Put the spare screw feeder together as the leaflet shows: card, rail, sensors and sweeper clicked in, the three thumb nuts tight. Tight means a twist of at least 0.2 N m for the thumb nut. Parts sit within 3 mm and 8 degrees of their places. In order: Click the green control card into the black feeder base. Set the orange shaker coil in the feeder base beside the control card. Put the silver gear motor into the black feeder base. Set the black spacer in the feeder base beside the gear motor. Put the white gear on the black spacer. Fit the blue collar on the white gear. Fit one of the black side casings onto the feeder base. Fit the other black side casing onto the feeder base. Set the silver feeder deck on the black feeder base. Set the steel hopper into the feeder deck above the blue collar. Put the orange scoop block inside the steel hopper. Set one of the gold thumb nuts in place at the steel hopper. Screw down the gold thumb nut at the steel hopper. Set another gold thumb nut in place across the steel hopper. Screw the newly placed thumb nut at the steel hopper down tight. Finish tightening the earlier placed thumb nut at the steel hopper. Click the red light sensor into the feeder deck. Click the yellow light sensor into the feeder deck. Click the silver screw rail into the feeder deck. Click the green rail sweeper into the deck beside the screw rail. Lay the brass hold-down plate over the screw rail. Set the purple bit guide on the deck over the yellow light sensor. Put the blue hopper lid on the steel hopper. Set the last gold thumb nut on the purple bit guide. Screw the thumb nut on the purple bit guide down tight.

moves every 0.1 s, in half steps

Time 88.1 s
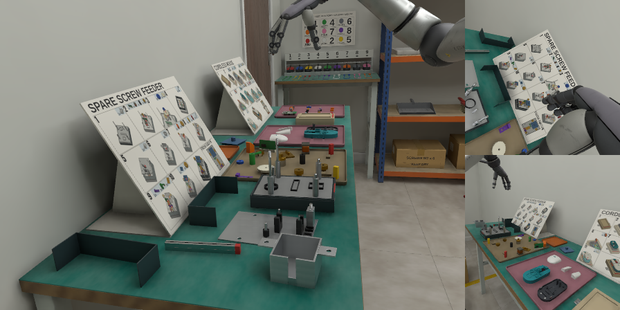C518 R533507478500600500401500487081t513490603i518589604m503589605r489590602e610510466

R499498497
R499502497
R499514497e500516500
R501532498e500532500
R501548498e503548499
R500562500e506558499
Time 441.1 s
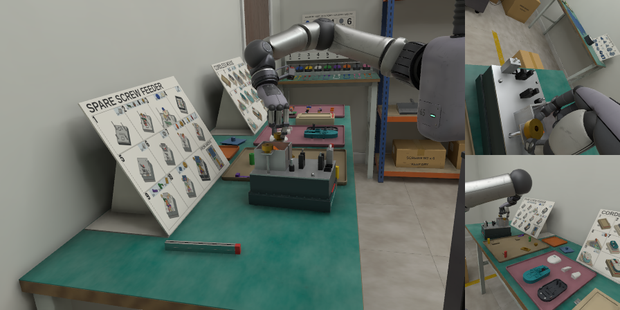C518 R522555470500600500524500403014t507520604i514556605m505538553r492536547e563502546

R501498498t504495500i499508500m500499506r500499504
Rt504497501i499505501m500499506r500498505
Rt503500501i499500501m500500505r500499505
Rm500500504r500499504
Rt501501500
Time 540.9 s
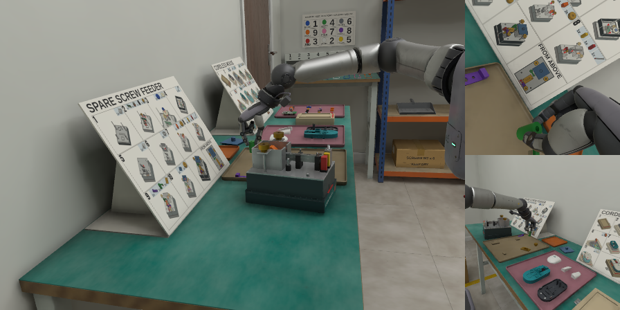C518 R506569515500600500400500504006t513526604i513550606m505538555r492535550e604517514

R513378456500478500500
R519386432500474500500
R525402407500472500500
R531428387500470500500
R535450373500468500500
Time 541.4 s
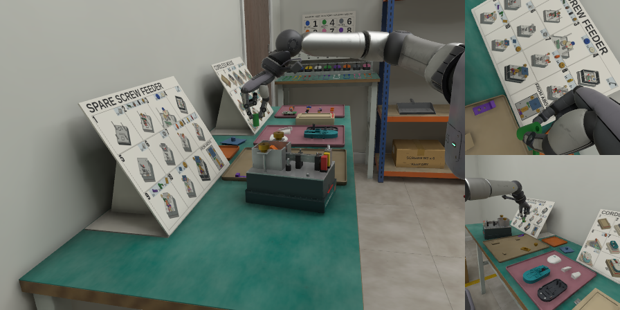C518 R510548501499600500401499487006t513526604i513550606m505538555r492535550e607513514

R537468365500468500500
R538476361500466500500
R538478361500466500500e494490498
R538478361500468500500e483488497
R540484362500470500500
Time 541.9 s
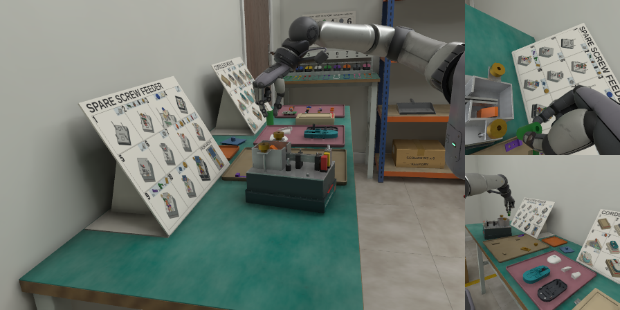C518 R518543474499600501406499465006t513526604i513550606m505538555r492535550e606510513

R539494364500472500500
R534510378500476500500
R528532402498480499500
R519544432497486501500
R512550458497490501500
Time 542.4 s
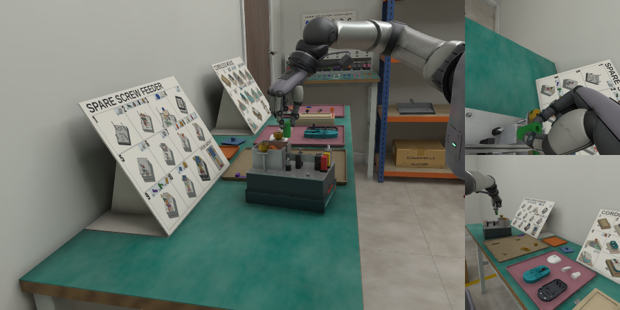C518 R524546451498600501413499450006t513526604i513550606m505538555r492535550e601507512

R506544475
R503538488500496500500
R502530494
R500522496
R501516498
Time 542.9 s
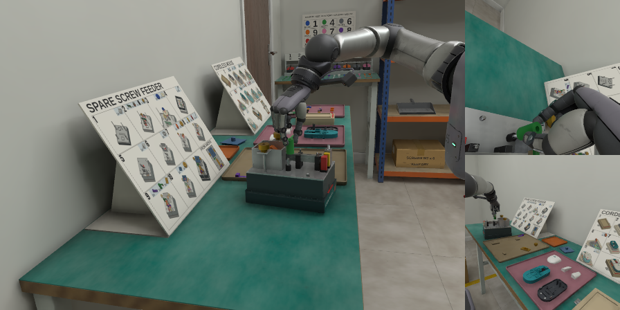C518 R525553448498600500415498448006t513526604i513550606m505538555r492535550e600509512

hold
hold
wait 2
R498498499
R497500501499498502500
R494500501
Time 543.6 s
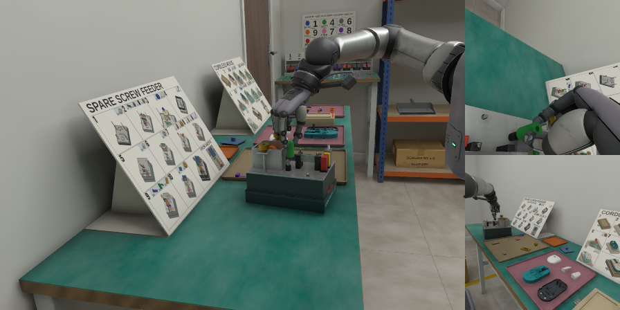C518 R525554449498600500415498448006t513526604i513550606m505538555r492535550e600509512

R494500501499496502500
R497502501499498502500
R498504499
hold
R501504498
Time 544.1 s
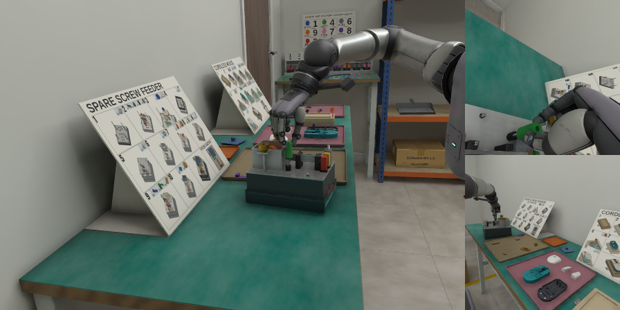C518 R524555449497600499416497446006t513526604i513550606m505538555r492535550e600510512

R501504498
hold
R499502497
R498502496
R500502496
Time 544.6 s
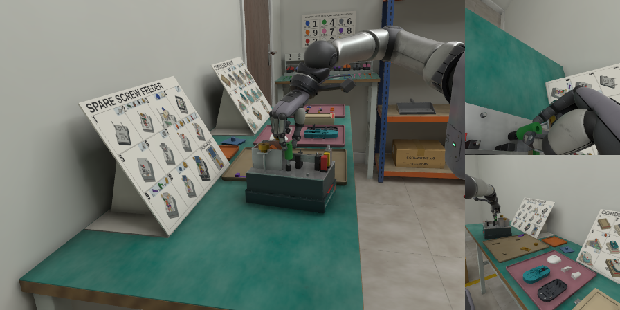C518 R524556449497600499416497447006t513526604i513550606m505538555r492535550e600510512

hold
R503500499
R502500501
R501500503
R499500502
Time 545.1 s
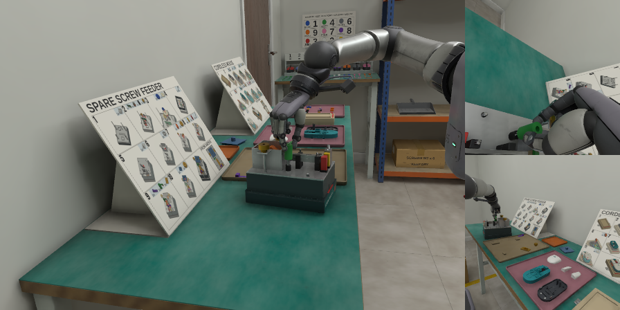C518 R524556449497600499416497446006t513526604i513550606m505538555r492535550e600510512

R496500500
R498502496
hold
hold
R502502497
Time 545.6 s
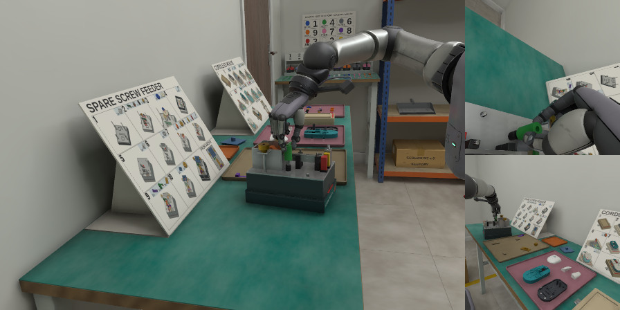C518 R524556449497600499416497447006t513526604i513550606m505538555r492535550e600510512

R502506497
R501510498
R501514498
R501514498
R501514498
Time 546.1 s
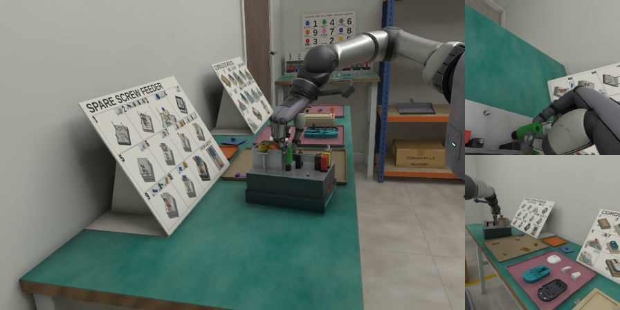C518 R524559449497600499416497446006t513526604i513550606m505538555r492535550e600511512

R499510497
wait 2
R500500500
hold
R500498500
hold
R501498498
hold
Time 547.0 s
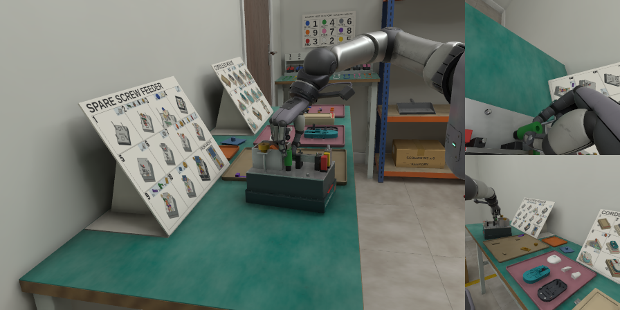C518 R524559449497600499416497447006t513526604i513550606m505538555r492535550e600511512

hold
Rt501503500i501495499
Rt500501500i500499500
Rt500499500i500501500
Rt500497500i500502500
Rt500496500i500503500
Rt500495500i499508499m500500501r500500501
Rt500498500i500506499m500500502r500499503
Rr500499504
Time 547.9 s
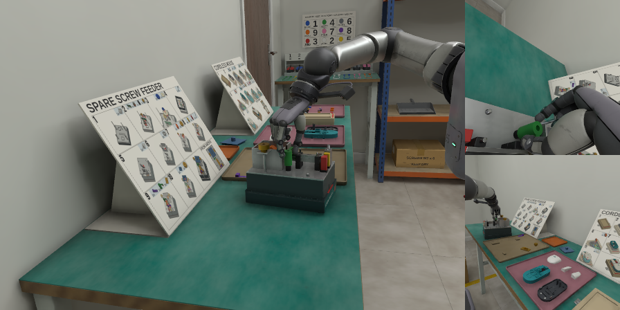C518 R524559449497600499416497447014t513521605i513556606m505538556r492535550e600511512

Ri500501500m500498504r500499504
Rm500499504r500500503
R499490497i500499500m500500504
R498474499i500499500m500500502
R501452506m500500502e509498501
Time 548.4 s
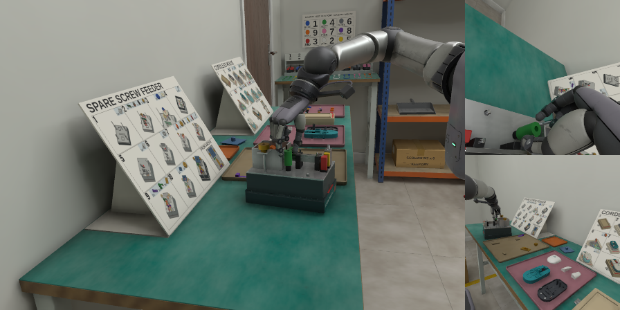C518 R524558449497600499416497447014t513521605i513558605m506536561r492534555e600510512

R503432518500504500500
R506430544500506500500
R511440580500510500500
R515464611501514498500
R518490629501516498500
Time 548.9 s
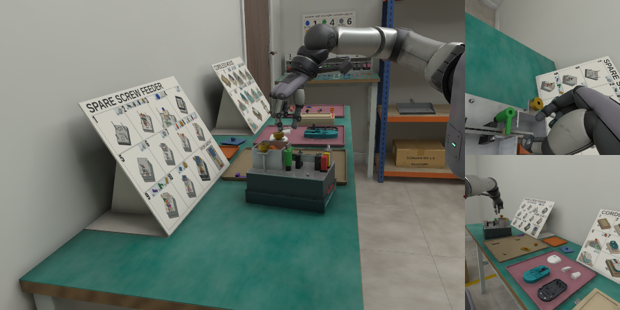C518 R525546460497600499413497451014t513521605i513558605m506536562r492534555e608512514

R520512638501518498500
R519522639501518498500
R518526641501518498500
R518528641501520498500
R519528642502520497500
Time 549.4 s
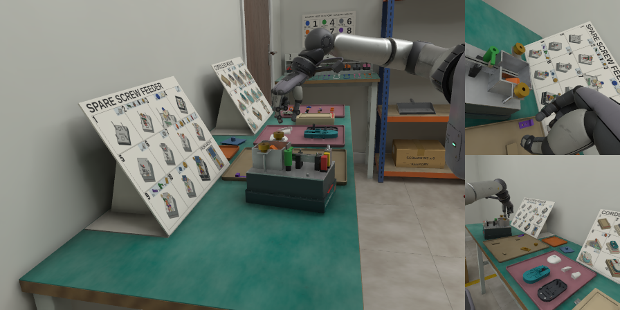C518 R528549486497600499408497461014t513521605i513558605m506536562r492534555e622521514

R519528642502520497500
R518530641501520498500
R519536639501520498500
R517548631501518498500
R516566617501516498500
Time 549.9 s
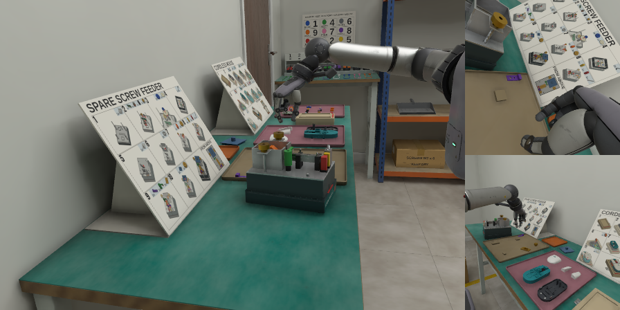C518 R533557517499600500403499475014t513521605i513558605m506536562r492534555e627525513

R514578591501514498500
R508582562
R504576535503508499500
R501564517
R500546507
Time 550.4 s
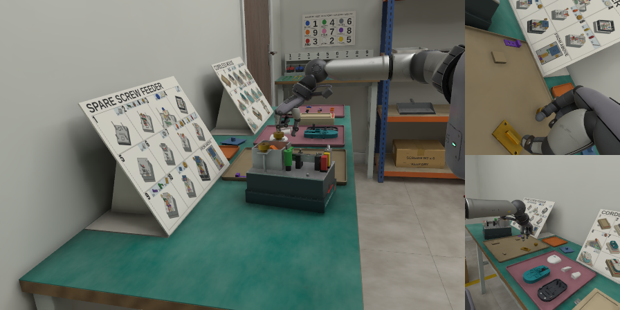C518 R534572531500600500402500482014t513521605i513558605m506536562r492534555e627526513

R502526501
R501510498500500500500
hold
R499500497
hold
hold
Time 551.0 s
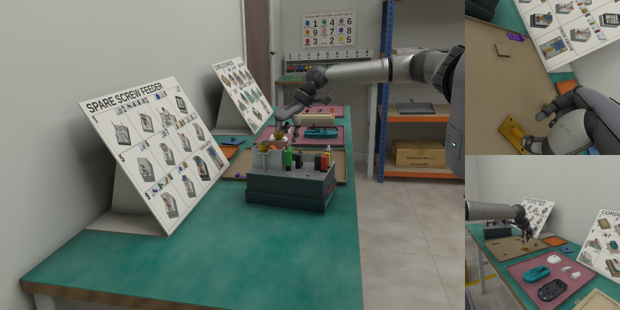C518 R534576531500600500402500482014t513521605i513558605m506536562r492534555e627526513

Rt500497501i500504501m500500503
Rt499488501i500513501m499502515
Rt500478501i502521501m498518534
Rt500473498i506524498m497545538
Rt500479497i505517497m498550526
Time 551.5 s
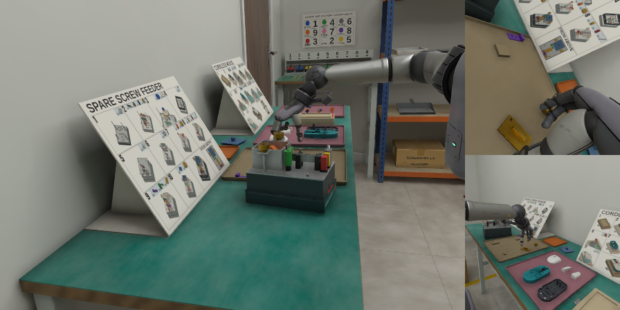C518 R534576531500600500402500482052t512501606i515579607m503552596r492534555e627526513

Ri505511498m502534509
Rt500495499m503517500
hold
hold
R500504500t500502501i500496501m500497500
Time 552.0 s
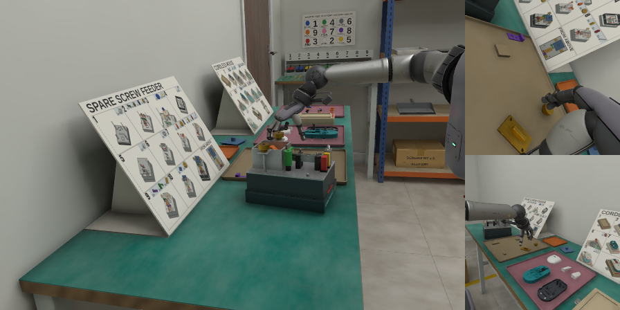C518 R534576531500600500402500482081t512489603i520589604m506589605r492534555e627526513

R500510500t500510501i500485501m500488500
R498516499t500511501i500485501m500487500
R498522499t500511501i500488500m500488500
R498526499i500489500m500488500
R499528502t500504499i500488500m500488500
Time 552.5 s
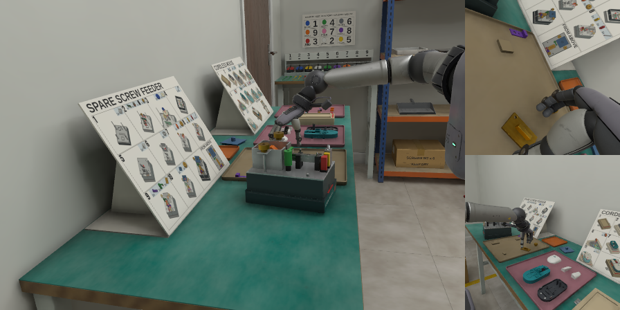C518 R534579531500600500402500482057t512503606i520571605m505573605r492534555e626526513

R499526502500498500500t500504498i500488500m500488500
R497522501t500507499i500489500m500488500
R498518499t500510500i500495500m500493500
R498514499t500512500i500496500m500495500
Rt500512500i500498500m500497500
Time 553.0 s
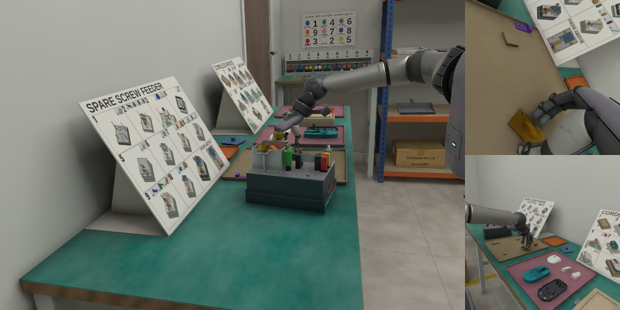C518 R534584532500600500402500481030t512515605i520557605m505558605r492534555e625526514

Rt500505500i500499500m500499500
Rt500503499i500496499m500496499
Rt500503500i500496500m500497500
Rt500505500i500495500m500496500
Ri500496500m500496500
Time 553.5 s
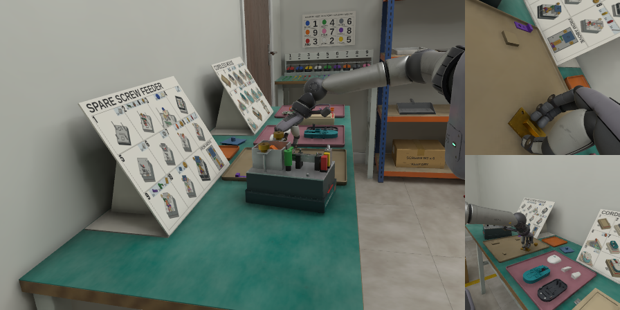C518 R534585532500600500402500481018t513522604i520552605m505553605r492534555e624526514

Rt500505500i500495500m500496500
Rt500505500i500499500m500496500
Rt500505500i500501500m500496500
Rt500505500m500496500
Rt500505500m500495500
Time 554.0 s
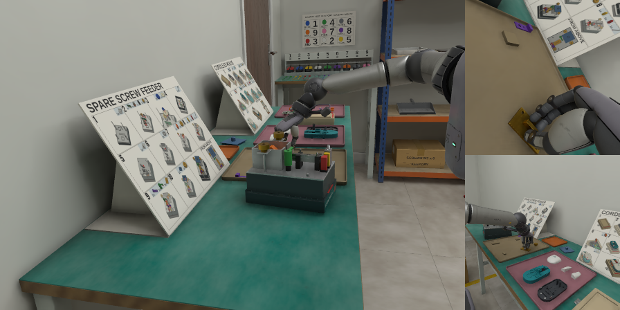C518 R534585532500600500402500481008t513529605i520551605m505547605r492534555e624526514

Rt500505500m500495500
Rt500505500m500495500
Rm500500499
Rt500505498i500498499m499497498
Rt501509496i499496499m499495497r500500498
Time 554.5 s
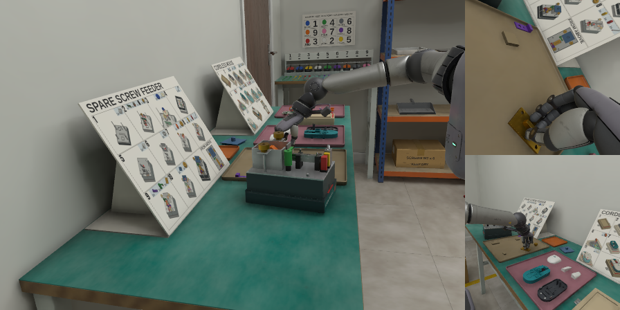C518 R534585532500600500402500481004t513531605i520550605m505546605r492534555e625526514

Rt501510496i499495499m499494497
Rm500494497r500500497
hold
Rt500508497r500500498
R499492497r500500498
R500480496
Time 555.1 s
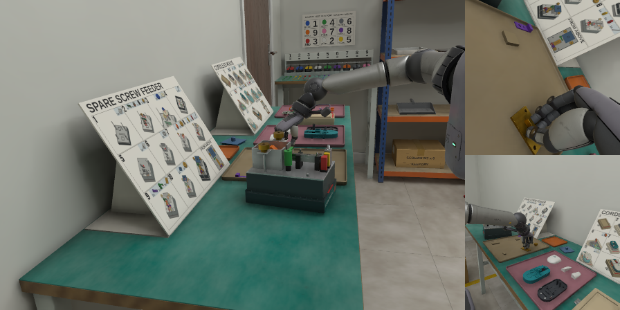C518 R534585532500600500402500481001t513533604i519548605m506545605r492534551e625526514

R501462491500496500500r500500498
R500448481500490500500
R501436461500482500500r500500498
R501428434500474500500
R501426408500466500500
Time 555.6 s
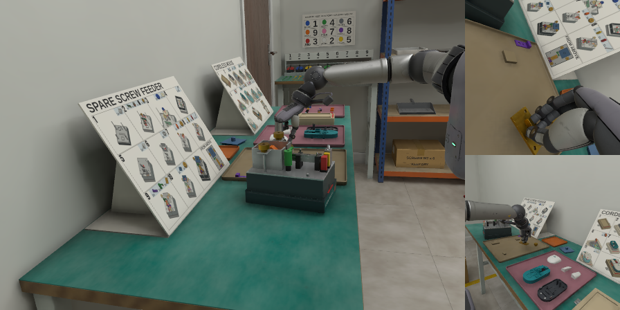C518 R534575526500600500404500473001t513533604i519548605m506545605r492534549e626526513

R502430388500460500500t499508498r500501499
R502436376498454499500
R503442375498450499500
R501446378498448499500
R502448381500448500500t499508497r499501499
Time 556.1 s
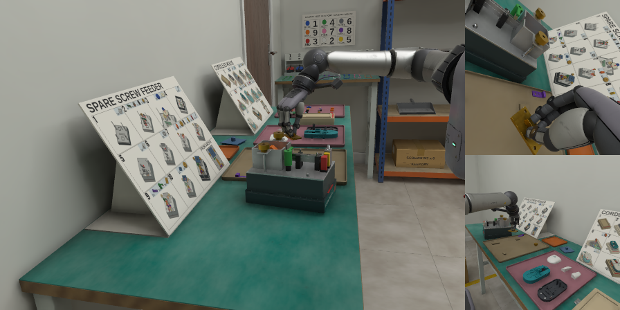C518 R534562503500600500417500445001t513533605i519548605m506545605r492535548e626525514

R502450383501448498500
R502450383501448498500
R502450383498448499500
R502448381498448499500
R502448376498448499500e439460499
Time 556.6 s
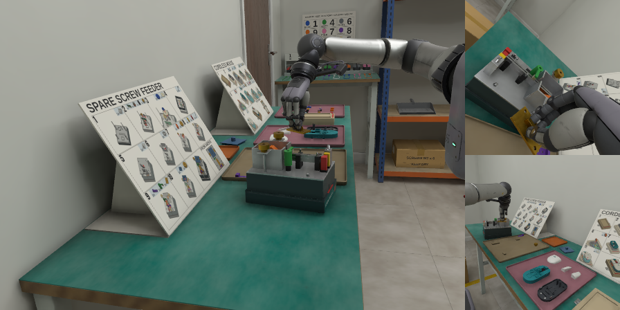C518 R535553482501600500439500421001t513533604i519548605m506545605r491536547e617518514

R502450369498450499500
R503466372498456499500
R502492383498462499500
R503516409500472500500
R502536440500480500500
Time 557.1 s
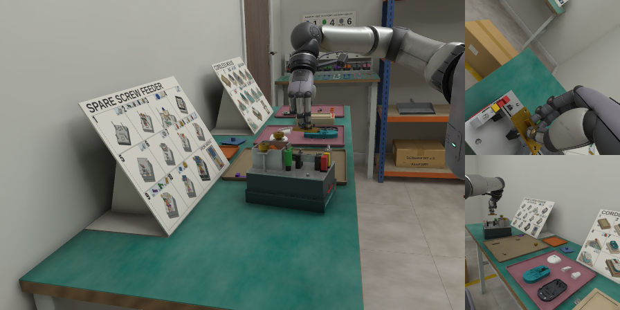C518 R535546458501600500467500406001t513533604i519548605m506545605r491536547e604510513

R501540468500486500500
R501538484
R500532493
R500526496
R501518498
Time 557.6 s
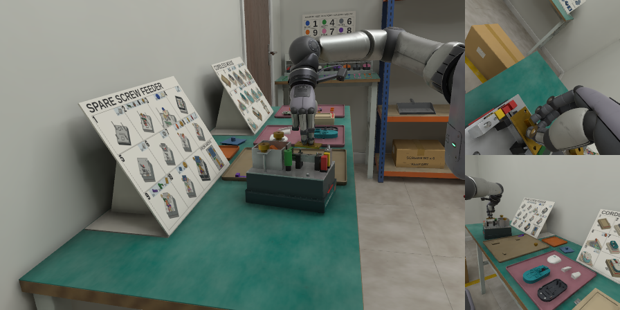C518 R535554452501600500474501403001t513533604i519548605m506545605r491536547e601511513

hold
hold
hold
R499498497
hold
R499498497500498500500t498507497i500497498m499495498
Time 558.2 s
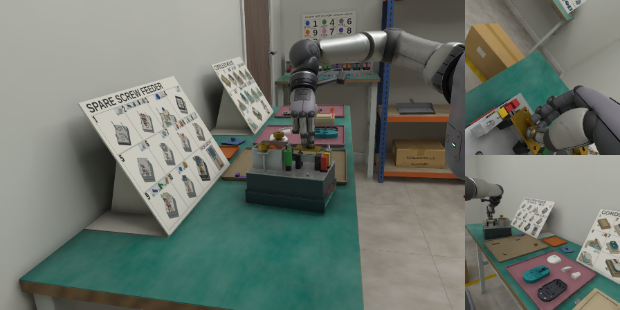C518 R535556452501600500474500403001t513533604i519548605m506545605r491536547e601511513

R499500497497496498500
R498500496493492496500
R499502497
R499504497
R502506497498498499500
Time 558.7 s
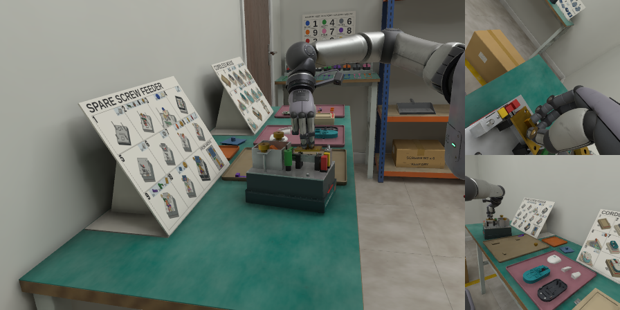C518 R535556452503600497478498403002t512532604i520548604m505545605r491536547e600511513

hold
R499504497
hold
R499502497
R500500496
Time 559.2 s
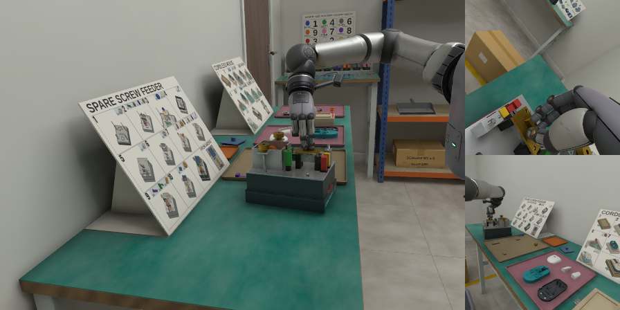C518 R535557452503600497478498402002t512532604i520548604m505544605r491536547e600512513

R502500497
hold
R503500499
R502500501
R499500502
